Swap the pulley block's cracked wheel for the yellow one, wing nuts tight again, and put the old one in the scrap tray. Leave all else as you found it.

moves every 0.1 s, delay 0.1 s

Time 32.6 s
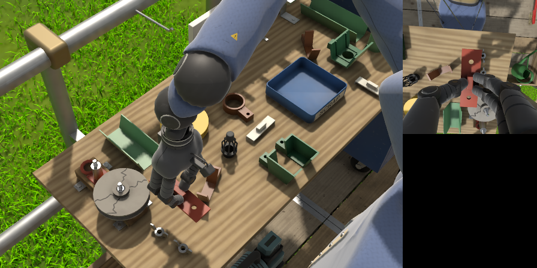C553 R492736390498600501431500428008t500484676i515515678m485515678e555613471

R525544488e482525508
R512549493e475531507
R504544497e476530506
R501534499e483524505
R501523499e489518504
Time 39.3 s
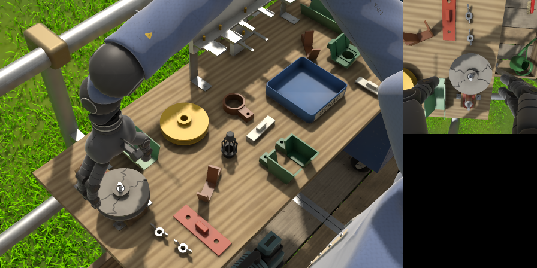C553 R453738403499600500431500428136t500420677i515578678m485578678e539619463

R500526499e490516505
R500526499e491515504
R500522498e492514504
R500518498e493513504
R500510499e496508503
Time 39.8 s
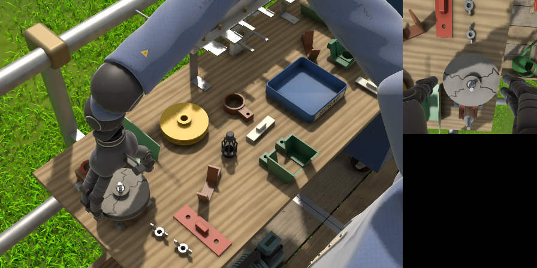C553 R453752403500600500431500428140t500418677i515581678m485580678e534626465

R500503499e498504502
Re499502501
Rt500506500i500497500m500497500
Rt500514500i500489500m500489500
Ri500489500m500489500
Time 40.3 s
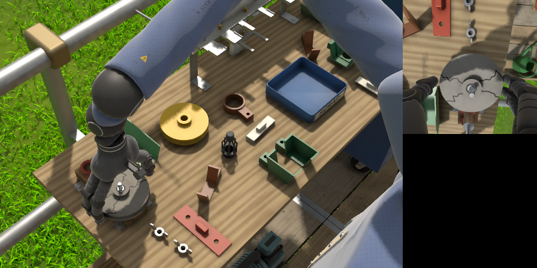C553 R453753403500600501431500428135t500421677i515579678m485579678e534627465

Ri500489500m500489500
Rt500498501i500501500m500501500
Rt500505502i500492501m500492501
Rt500520503i500483502m500483502
Rt500532501i500474502m500474502
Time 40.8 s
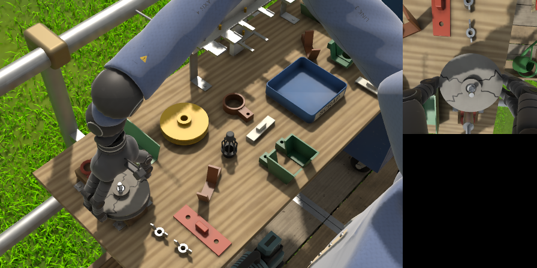C553 R453753403500600501431500428119t500429678i515570678m485570678e534627465

R500498499
R500490499t500533498i500472500m500472500
R500480499i500472500
R501472498
R501470498e510484496
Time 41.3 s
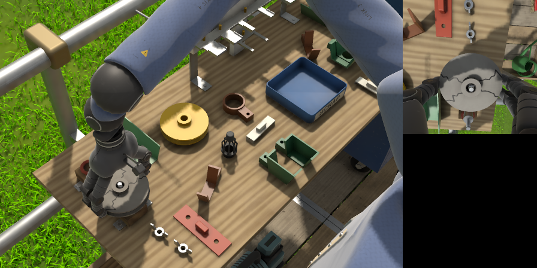C553 R453747403499600501431500428116t500431677i515569679m485569679e536623465

R500470499e510484495
R502469500500501500500e511485497
R510471506500504500500e517487504
R520475514500506500500e524489512
R531485523500507499500e531495523
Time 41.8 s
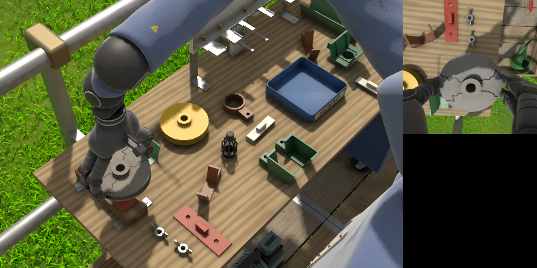C553 R458732406499600501427500432116t500430677i515569679m485569679e546615466

R539495529500508499500e537500530
R542500532500508500500e540502532
R542500532500508500500e542503530
R541500531500508499500e542504528
R541500530500508499500e543505526
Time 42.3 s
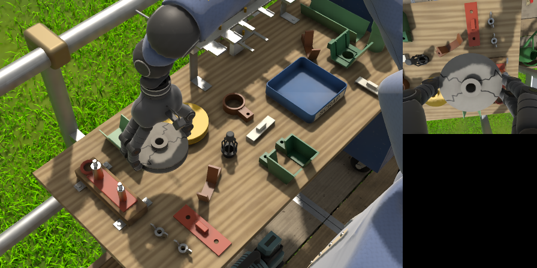C553 R480732423499600500418499443116t500430677i515569679m485569679e568616482

R542500531500508499500e545504525
R542500532500508499500e547505523
R542500531500508499500e548507521
R542500531500508499500e548508519
R542500531501508499500e549508517
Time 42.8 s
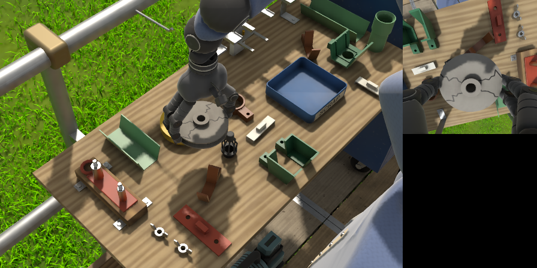C553 R503733441499600500410499457116t500430677i515569678m485569679e595619495

R541499531501508499500e551507514
R541499531500508499500e554496504
R542499532500508499500e555495501
R542499531501508500500e555505504
R541500532501508500500e554514507
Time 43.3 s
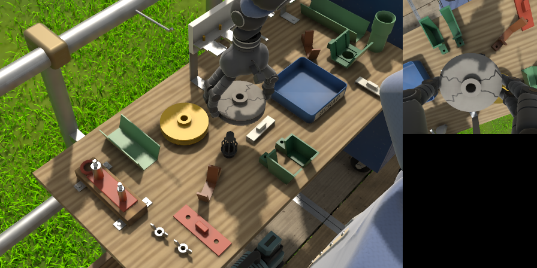C553 R524734457499600500405499469116t500430677i515569678m485569679e619619498

R541500532500507499500e553517506
R541499531500507499500e552518504
R541499531501508499500e552519502
R542499532501508499500e551521500
R542499531501508499500e550523499
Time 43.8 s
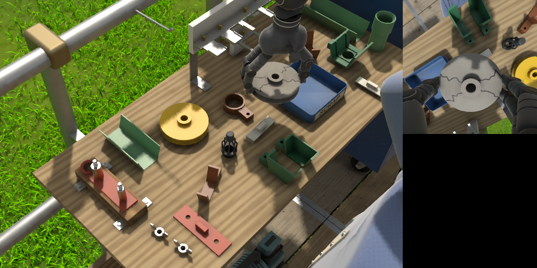C553 R550735477499600499401499485116t500430677i515569679m485569679e655630500

R542499531501508499500e549524498
R541499531501508499500e546525496
R538500529501508499500e542523494
R528503521501506499500e529517495
R516506513501504499500e516511498
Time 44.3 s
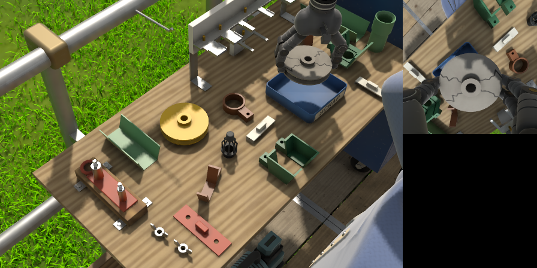C553 R571737492499600499400499499116t500430677i515569678m485569679e678642498

R506504505e506505499
R501499501501501499500
hold
hold
hold
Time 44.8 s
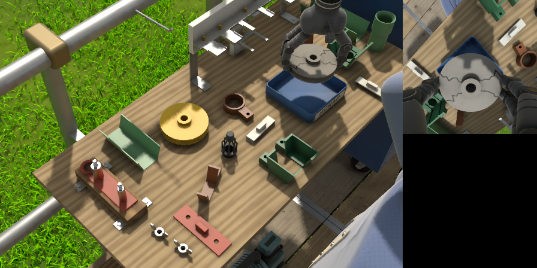C553 R572738494500600500400500501116t500430677i515569678m485569679e679643497

hold
R500510498
R500522497
R499530497500499500500e500514507
R499531498e499514507
R500529498e500515507
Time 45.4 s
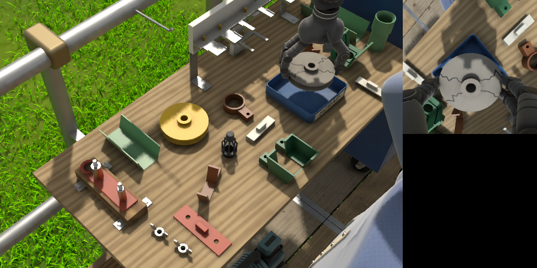C553 R572749494500600500400500500116t500430677i515569678m485569679e678647500

R500525499e501515506
R500520499e501512504
R500516498t500525501i500479501m500480501
R500508498t500508501i500493501m500493501
Rt500499500i500501500m500501500
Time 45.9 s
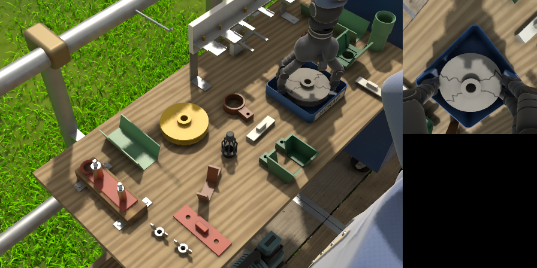C553 R572762493500600500400500500117t500430677i515569678m485568678e676652502

Rt500498500i500502500m500502500
Rt500497500i500503500m500503500
Rt500497500i500504500m500504500
Rt500493500i500507500m500508500
Rm500505500
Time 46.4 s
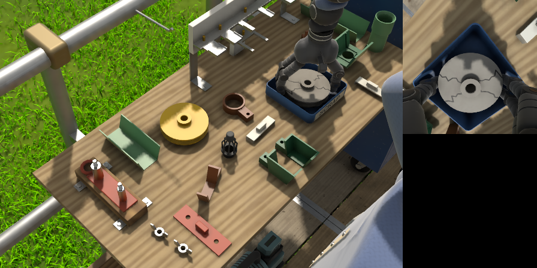C553 R572762493500600500400500500126t500425677i515574678m485573678e676652503

Rt500497500i500503500
hold
hold
hold
R500489499t500499500i500501500m500501500
R500480499
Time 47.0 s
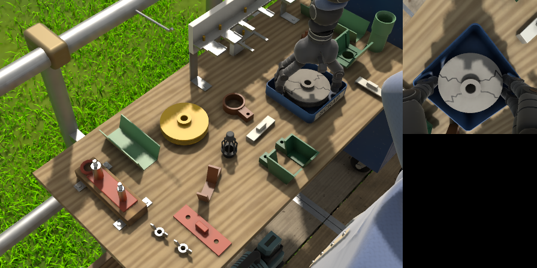C553 R572762493500600500400500500134t500421677i515578678m485577679e676652503

R500474498
R499472498e504490494
R493466496500497500500e498483494
R484461493500494500500e489477495
R469470487500494500500e471473500
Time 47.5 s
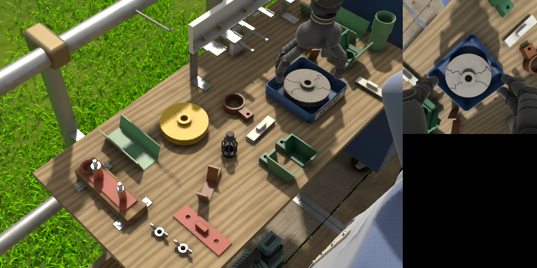C553 R569744492499600500400499496136t500420677i515579678m485578679e676643499

R456484482500494499500e455473505
R449494480500494499500e446476507
R448498479500494500500t500498500i500502500m500503500e446481506
R448498479500494501500e447484505
R448498479500494501500e448486503
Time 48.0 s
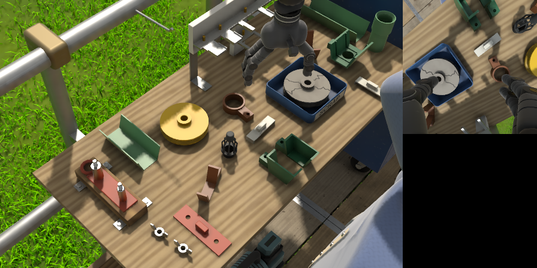C553 R542740482501600501401501485140t500418677i515580678m485580678e645628501

R448499479500494501500e446489501
R448499479500494502500e449493500
R448499479502494504500e453494498
R449499479504494505500e456494496
R449499478505495506500e457495494
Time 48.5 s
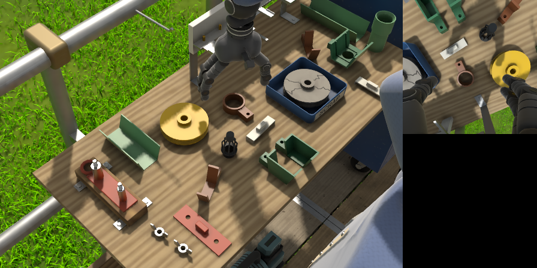C553 R514740472497600504404498473141t500418677i515581678m485581678e615622499

R449499478505495506500e457496493
R450501480504494505500e455498492
R454504482502494502500e456501493
R469512487501495501500e468507498
R485517494501497501500e483511503
